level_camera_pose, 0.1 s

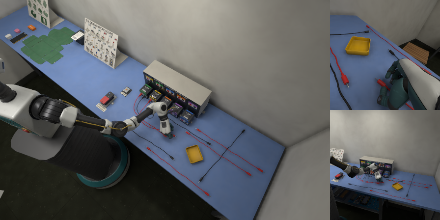R 25 1178 463, 40 91 -6, -11 -1 -99, 12, tips 17 27 106, 17 66 108, 6 43 74, -10 40 66, -21 39 59. Base. Camera 1207, -2 87 49, 100 3 0
R506795366540591494489499401012t500500500i500500500m500500500r500500500l500500500 B500500500

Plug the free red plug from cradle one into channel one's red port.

R507797365541591493483500401015t500497500i500503500
